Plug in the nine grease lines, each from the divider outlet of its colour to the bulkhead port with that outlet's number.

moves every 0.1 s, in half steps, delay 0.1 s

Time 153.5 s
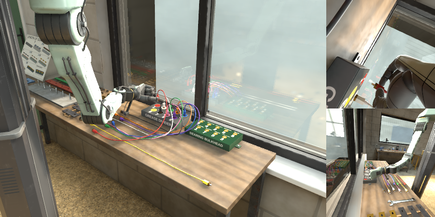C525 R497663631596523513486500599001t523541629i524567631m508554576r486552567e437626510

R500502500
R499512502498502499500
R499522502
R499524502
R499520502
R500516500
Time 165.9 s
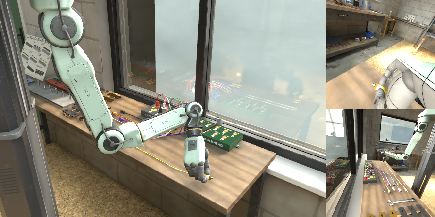C525 R544679472532594488465500406002t522540628i525568630m508553579r486550570e454633475

R496470509494480501500t501509496i502492496m500500499r500500499
R491452519492466501500m500501498r500501498
R483442530491454506500t501510496i502490495m500501497
R474438546490442510500t501511495r500501498
R465436566488430516500t502513494i502488493
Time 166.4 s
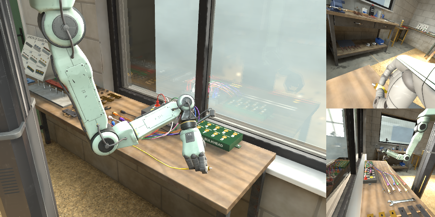C525 R542669476532594491488495401001t522540629i526567631m508554577r486551569e448635474

R458440581488424521500t502514494i502487493
R453448592487422525500t502514493i501487492
R450458600483424527500t502514493i500486492m500500501r500499501
R449464604480426525500t502515492i500486491
R447470610475426524500m500499502r500499502
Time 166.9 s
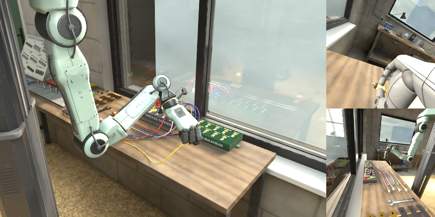C525 R530654499516599495556487418001t522541629i524567631m508554576r486552568e440636472

R445474613471426523500t502516491i503485490
R445478616468426521500i504484490
R446484619465428517500
R446488622463428513500t503517491i503483489m500501499r500501499
R447490624461428506500
